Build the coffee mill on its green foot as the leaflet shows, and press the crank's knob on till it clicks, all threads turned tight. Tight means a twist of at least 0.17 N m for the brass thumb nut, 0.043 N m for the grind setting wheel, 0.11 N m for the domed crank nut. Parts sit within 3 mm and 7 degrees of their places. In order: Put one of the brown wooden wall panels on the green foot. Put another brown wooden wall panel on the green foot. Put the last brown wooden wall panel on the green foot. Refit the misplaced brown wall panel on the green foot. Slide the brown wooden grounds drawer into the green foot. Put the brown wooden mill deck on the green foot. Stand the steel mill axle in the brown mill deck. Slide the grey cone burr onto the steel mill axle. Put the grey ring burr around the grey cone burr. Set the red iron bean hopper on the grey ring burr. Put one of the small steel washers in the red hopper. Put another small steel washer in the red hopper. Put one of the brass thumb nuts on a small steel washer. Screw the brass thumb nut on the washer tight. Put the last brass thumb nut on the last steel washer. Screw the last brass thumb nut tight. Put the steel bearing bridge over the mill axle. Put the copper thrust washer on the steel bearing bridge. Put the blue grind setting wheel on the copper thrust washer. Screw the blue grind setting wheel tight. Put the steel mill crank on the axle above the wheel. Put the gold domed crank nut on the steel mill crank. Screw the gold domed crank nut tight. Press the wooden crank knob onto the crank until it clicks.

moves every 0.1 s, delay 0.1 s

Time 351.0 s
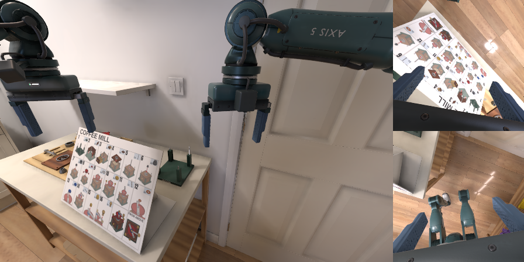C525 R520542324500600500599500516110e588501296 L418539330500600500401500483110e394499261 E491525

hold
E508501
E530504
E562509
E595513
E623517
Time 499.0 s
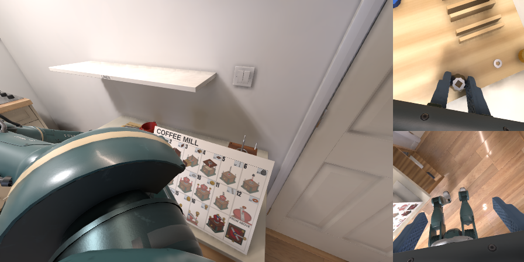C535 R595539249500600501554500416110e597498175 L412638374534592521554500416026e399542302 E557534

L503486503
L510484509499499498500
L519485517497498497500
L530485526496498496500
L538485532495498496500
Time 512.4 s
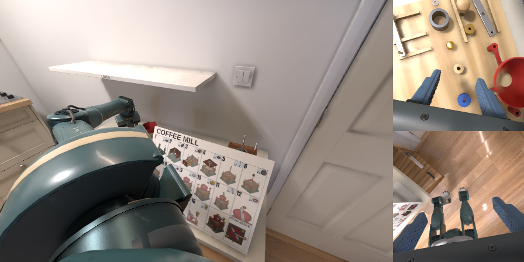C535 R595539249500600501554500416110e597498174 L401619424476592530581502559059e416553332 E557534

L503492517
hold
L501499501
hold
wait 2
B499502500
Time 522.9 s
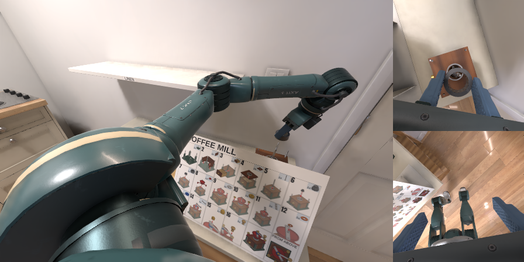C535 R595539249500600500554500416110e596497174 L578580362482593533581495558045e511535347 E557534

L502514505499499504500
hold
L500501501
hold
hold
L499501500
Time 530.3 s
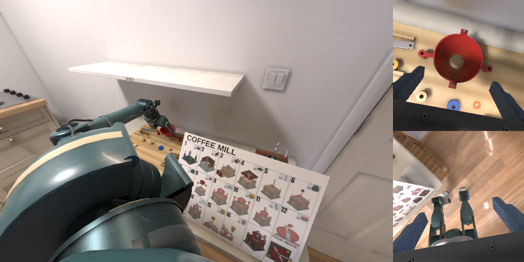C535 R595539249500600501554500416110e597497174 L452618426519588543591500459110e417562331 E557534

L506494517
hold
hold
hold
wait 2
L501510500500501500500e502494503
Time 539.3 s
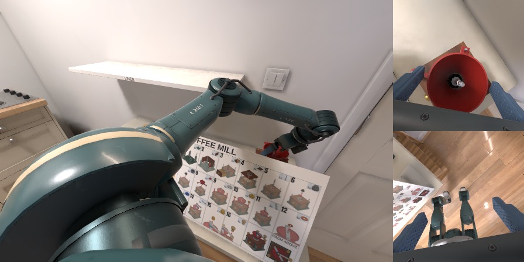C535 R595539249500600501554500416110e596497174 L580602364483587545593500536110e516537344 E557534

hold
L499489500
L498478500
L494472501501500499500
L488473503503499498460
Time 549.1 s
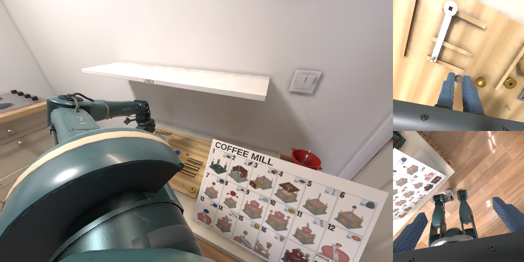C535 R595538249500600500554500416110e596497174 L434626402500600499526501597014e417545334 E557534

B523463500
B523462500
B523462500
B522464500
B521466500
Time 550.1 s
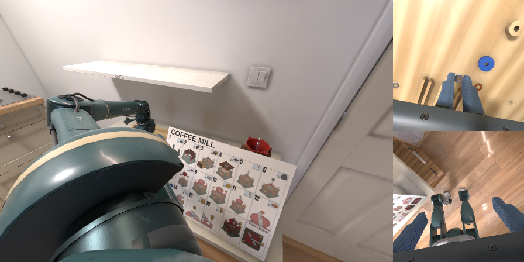C535 R595538249500600501554501416110e596497175 L434626402500600499526501597014e417545334 E557534

B508486500
B505491500
B503495500
hold
hold
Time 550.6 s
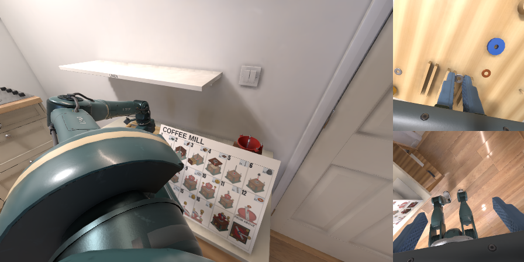C535 R595538249500600501554501416110e596497175 L434626402500600499526501597014e417545334 E557534

hold
hold
hold
hold
Le499506498
hold
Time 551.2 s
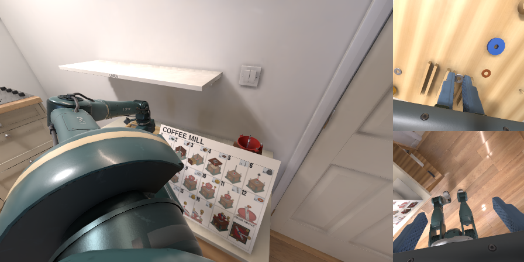C535 R595538249500600501554500416110e596497174 L434626402500600499526501597014e417545334 E557534

Le498511497
L500499500e497513495
Le498513497
L499500501e499512497
Le500509499
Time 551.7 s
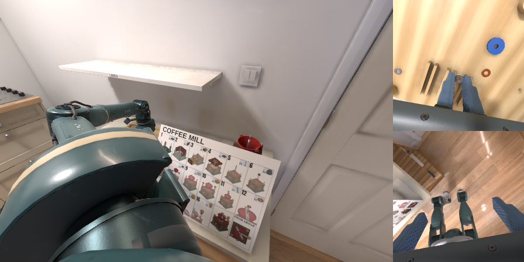C535 R595538249500600501554500416110e596497175 L434626402500600499526501597014e416550333 E557534

hold
L500500499
hold
hold
hold
L504489495504506499500
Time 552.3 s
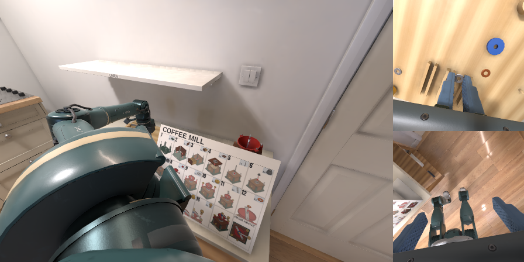C535 R595538249500600501554500416110e596497175 L434626402500600499526501597014e416553332 E557534

L509477490509512497500
L515465487513518496500
L520458487515521496500e479506467
L524455488516523496500e483507470
L527456488517523497500e487507474
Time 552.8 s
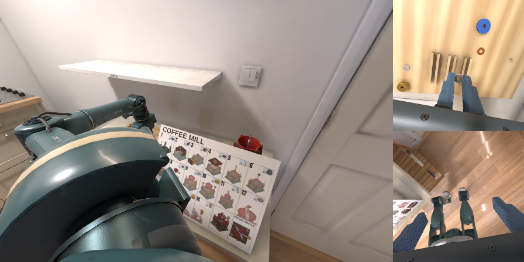C535 R595538249500600500554500416110e596497175 L440613397506599516548483586014e407554320 E557534

L530457488516522499500
L533458488515521500500
L536462486513519501500
L538464485512518502500e500501500
L540466484510517504500e503500508
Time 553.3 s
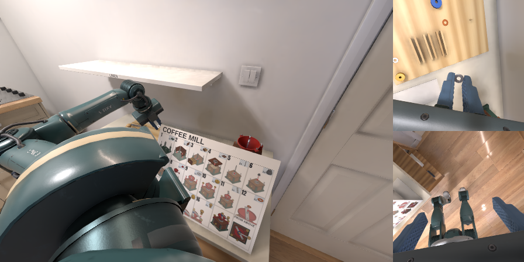C535 R595538249500600500554500416110e596497175 L456590391519591538576462553014e402555311 E557534

L541469483509515505500e506497514
L542472482507514505500
L544474481506513505500
L545477481505512506500
L546479482504511506500
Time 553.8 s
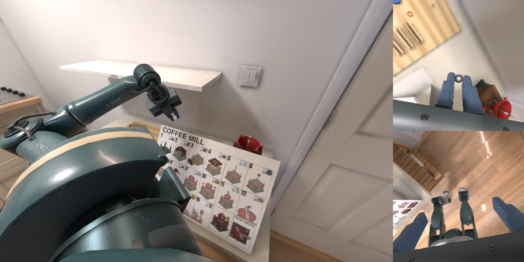C535 R595539249500600500554500416110e597497174 L479574382523586547590463523014e406553319 E557534

L548482483502511506500e532487541
L549486483500510507500e539488544
L550491485498508508500
L551497487496506508500
L551505489494504507500
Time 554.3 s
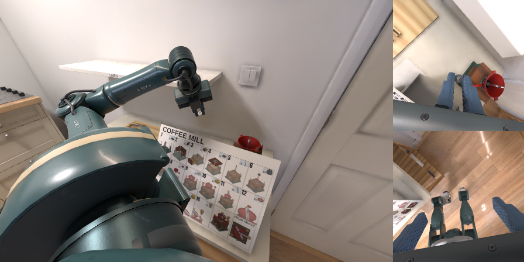C535 R595538249500600500554500416110e596497175 L505564373520587545597475505014e425545341 E557534

L549513491492503507500
L544523493489501508500
L538531495486500507500
L530540497485499506500
L522547499484498506500e528505506
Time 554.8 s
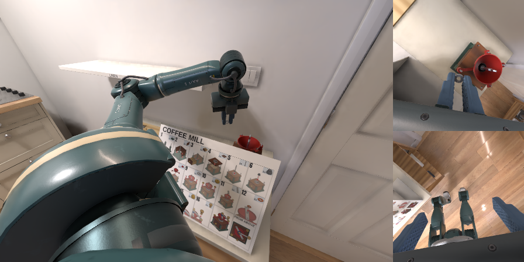C535 R595538249500600501554500416110e596497175 L529573368508596527599490504014e452540355 E557534

L515550499484497505500e520507504
L510548500486497504500
L504540500490498503500
L501529500494499501500
L500515500
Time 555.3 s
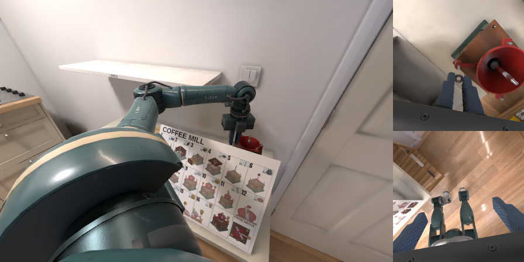C535 R595539249500600500554500416110e596497174 L537598368499600502600501509014e464545357 E557534

L500505500
hold
hold
L500507500
L500515500499500499500
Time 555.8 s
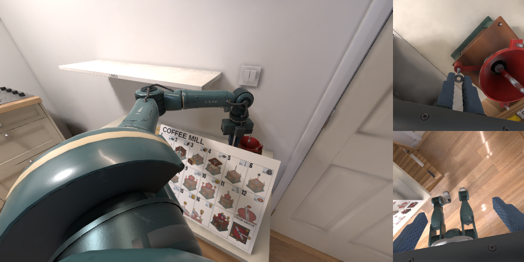C535 R595538249500600501554500416110e596497174 L537602368499600500600501510014e464546357 E557534

L500517500
L500512500
L500506500
hold
hold
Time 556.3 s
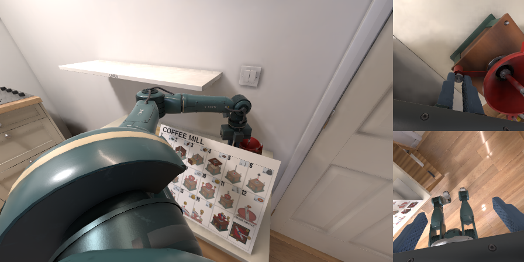C535 R595538249500600501554500416110e596497175 L537608368500600499600501510014e463548357 E557534

hold
L500503500
L500506500
L500507500
L501505500500500500510
L500502500500499500506
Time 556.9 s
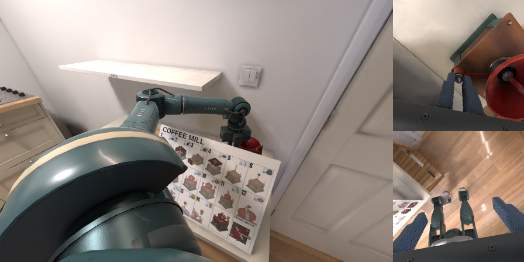C535 R595538249500600501554500416110e596497174 L537611368500600499600500510014e463549357 E557534

L500501500
hold
hold
hold
L500489499501500500500
L499477498
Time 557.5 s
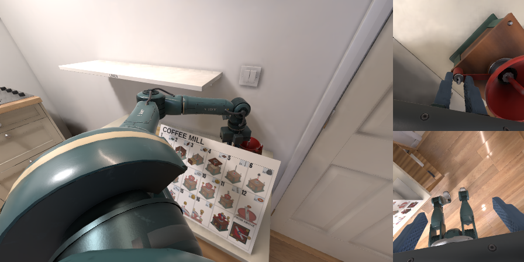C535 R595538249500600501554500416110e596497174 L537611368499600499599501511020e464549357 E557534

L496467494505497499500
L492462489510493498504
L487456486513490496500
L482452485515489494500
L476452488514489492500
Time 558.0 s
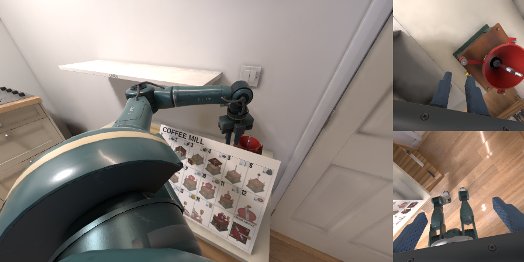C535 R595539249500600500554500416110e596497174 L533591363503599515598493521024e458545356 E557534

L470454492512489491500
L464459499509489490500
L459464505506491489500
L455471512503492490500
L453477517500493491500e451509470
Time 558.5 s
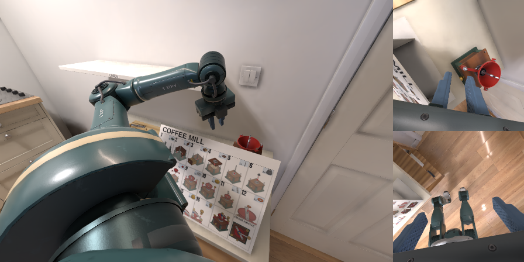C535 R595539249500600500554500416110e596497175 L515568362517592535589471536024e438542349 E557534

Re500501500 L451484520498494493500e457514468
L449490522498494495500
L448496522497493498500
L447500522497491500500
L447506521497491502500e482509476
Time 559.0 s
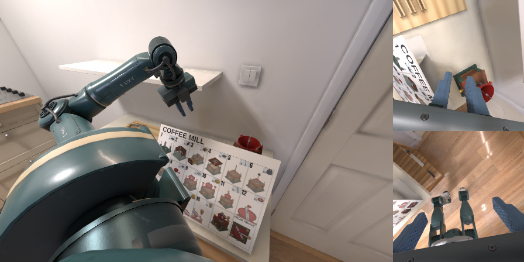C535 R595538249500600501554500416110e597497175 L487562372522592534580464548024e415548332 E557534

L447511520496491504500e484509478
L448518517495490505500
L450525514494490505500e484495476
L455533509492491505500e485492476
L460540503490493504500e489496480
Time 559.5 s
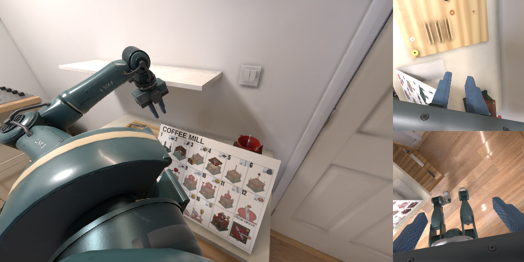C535 R595538249500600501554500416110e596497175 L459571381510596527572474564024e406550319 E557534

L468547498488494503500e493501486
L473551494488495502500
L478551491489496501500
L481552489490497501500e496503491
L483553488492497502500e498506494
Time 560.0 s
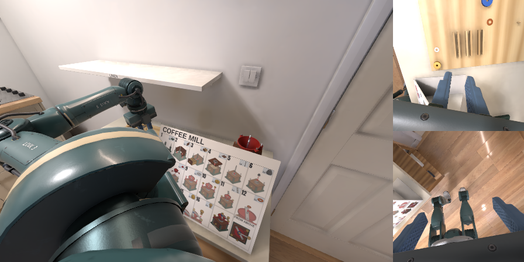C535 R595539249500600501554500416110e597497174 L444598378504600507566492574024e402550311 E557534

L485553489494498502500e498507494
L486553488496498502500e498505494
L487551487498499502500e498505494
L490540488e498504494
L494528491500499501500e498505494
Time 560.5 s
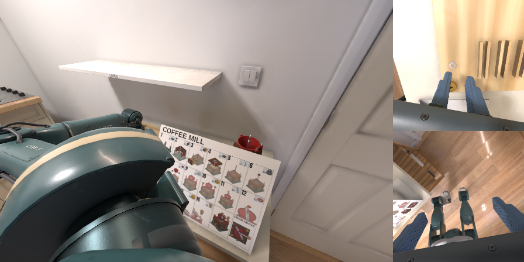C535 R595538249500600501554500416110e597497174 L436626371500600498564501577024e401553308 E557534

L497514495
L499504498500500500500
hold
L500500500
L500502500
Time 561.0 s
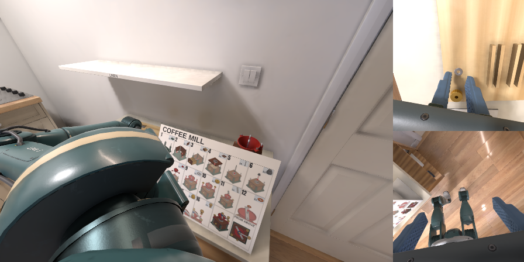C535 R595538249500600501554500416110e596497175 L435631369500600499564501577024e401554307 E557534

L500509500
L500517501
L500518501501500500500
L500515500
L500508500
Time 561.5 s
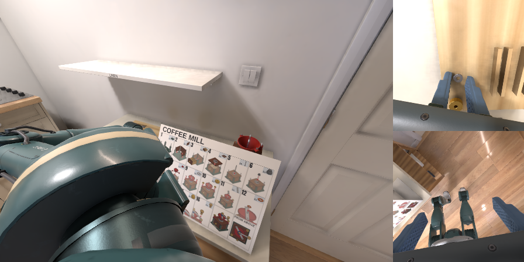C535 R595538249500600500554500416110e596497174 L434638369500600499564501577024e401555308 E557534

hold
L500503500500500500476
hold
hold
hold
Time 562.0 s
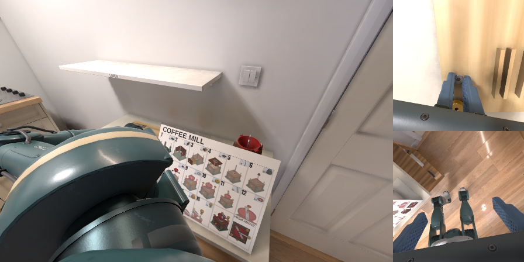C535 R595538249500600501554500416110e596497175 L434638370499600499564501577014e402555309 E557534

hold
hold
L500491501e499500497
L500478502e497498493
L500462505501501499500e496493492
L499451509503502499500e496492492
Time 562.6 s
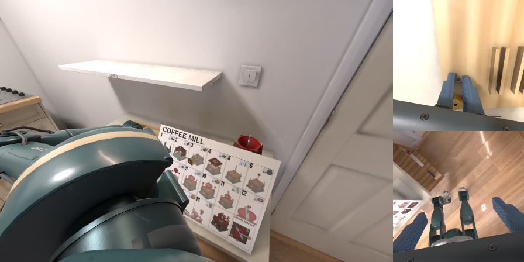C535 R595538249500600500554500416110e597497174 L434634370500600500564501577014e401555307 E557534

L500447514505502499500e497490495
L502446517506502499500e499493499
L505445518506503498500e501494504
L508445517507503497500e501495504
L514446515508503497500e502494507
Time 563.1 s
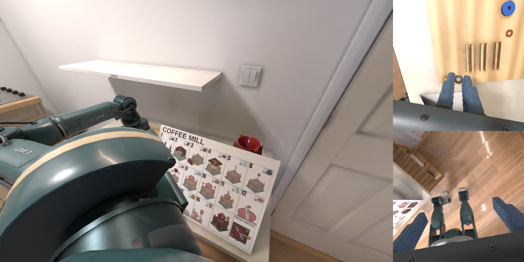C535 R595539249500600500554500416110e597497175 L435606377503600508567492574014e400551306 E557534

L520447513508503497500e504496511
L527449509507503496500e506497515
L533452504507503495500e506497515
L540459499507504495500e507498516
L545465495507505495500e508498517
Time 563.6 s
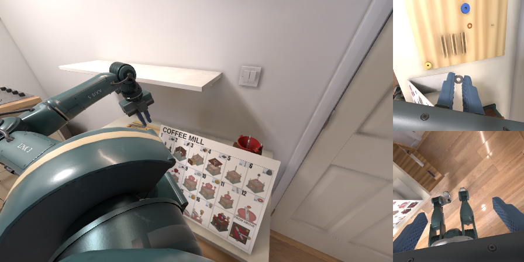C535 R595539249500600500554500416110e597497174 L447579383510597522569477568014e402548311 E557534

L550472491507505495500e509498518
L552478487506506495500e511499520
L554482485505506495500e514498523
L554486484505506496500e515497524
L555490484505505496500e519494526
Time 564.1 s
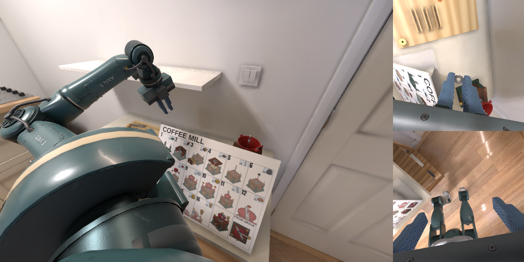C535 R595538249500600500554500416110e596497175 L474564378521592532573463558014e408547322 E557534

L555493483504505497500e523494529
L555495483503505497500e528493531
L555497483502505498500
L555499483501505498500
L556501484500504499500
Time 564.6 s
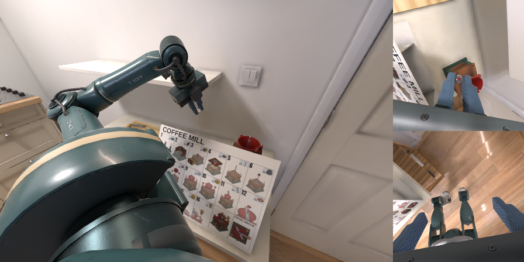C535 R595538249500600500554500416110e597497175 L503560369528589536576456548014e421544338 E557534

L555504485499503500500
L555506486498503501500
L555509488497503502500
L554511490496502503500
L554515493494502505500e556498513
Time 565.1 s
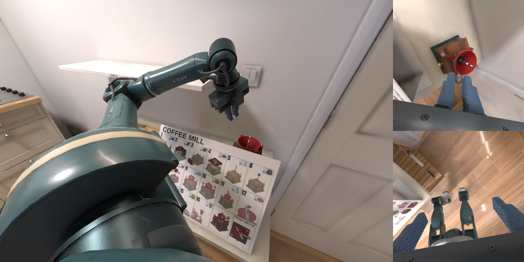C535 R595538249500600500554500416110e597497175 L534562362529590532579458544014e449541354 E557534

L553518496493502506500e555498508
L550522502492502507500
L546527507491503508500
L540531515491504509500
L534534523491504510500
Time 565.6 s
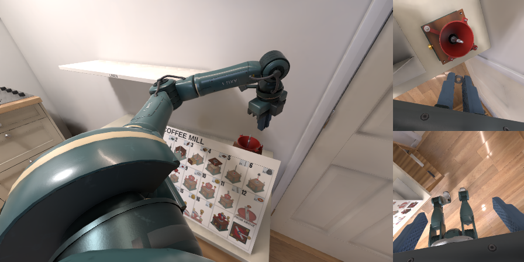C535 R595538249500600501554500416110e596497175 L561573361518597518585475546014e479541357 E557534

L527537530493505509500
L520539535494506508500
L512537535495507507500
L506534532496506506500
L503528523498504504500
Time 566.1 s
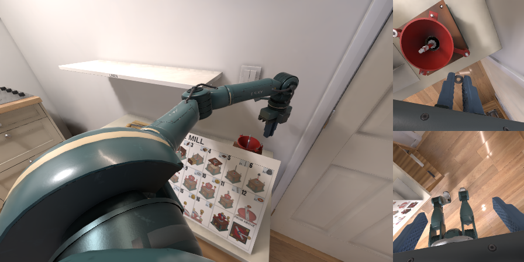C535 R595538249500600500554500416110e596497174 L574592376502600503592497539014e502546352 E557534

L500521513
L499511506
L499503503500501500500
hold
L500500500500500500500
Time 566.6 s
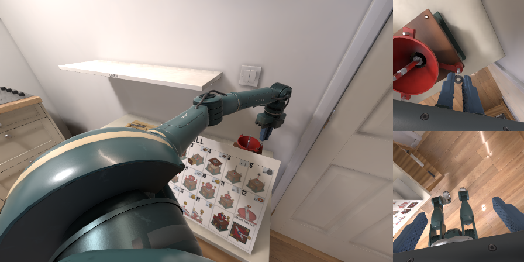C535 R595538249500600501554500416110e597497175 L575602382499600500594501535014e508549349 E557534

hold
L499500501
hold
hold
L501508500
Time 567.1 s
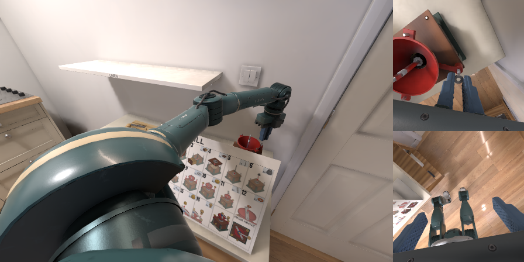C535 R595538249500600501554500416110e597497175 L575602382499600500594501535014e508549349 E557534

L501516500
L500517500
L500512500
L500507500
hold
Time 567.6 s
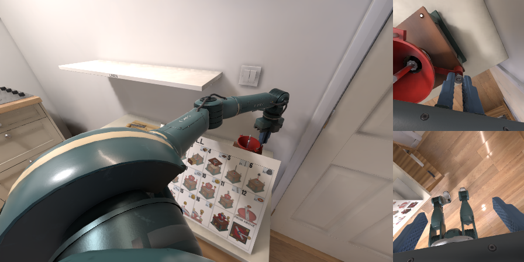C535 R595538249500600500554500416110e596497174 L575608382499600500594501535014e508552349 E557534

hold
hold
L500503500
L500506500
L500506500
L500504500500500500510
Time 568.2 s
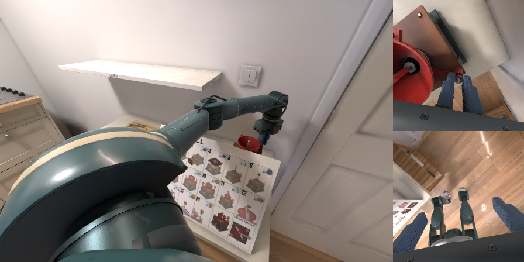C535 R595538249500600501554500416110e597497175 L575610382499600500594501535014e509553349 E557534

L500503500500500500506
hold
hold
hold
hold
L500489499
